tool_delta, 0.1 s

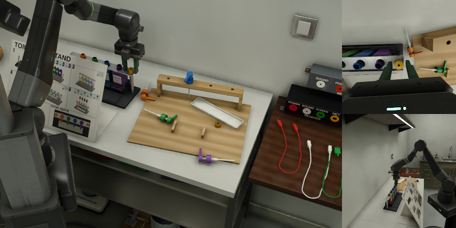R -154 1113 1488, 0 100 0, 93 0 -37, 37. Base. Camera 2095, 1 67 74, 100 -1 0

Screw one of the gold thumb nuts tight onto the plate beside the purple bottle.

R501499500500500441500 B500500500
